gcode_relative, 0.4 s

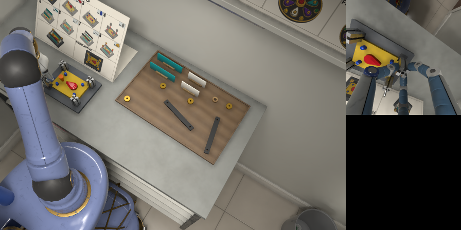R 359 363 939, 0 1 -100, -2 100 1, 23, tips 0 -19 146, 17 10 146, -18 11 146. Base. Camera 36 -336 2079, 38 15 -91, 53 -85 7

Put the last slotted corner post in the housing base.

G91 G1 X0.3 Y-0.2 Z-23.5 A0.0 B0.0 C0.0 S8.5
M100 (thumb) 0.0 1.3 -0.3
M100 (index) -1.1 -0.9 -1.0
M100 (middle) 2.2 -0.8 -0.2
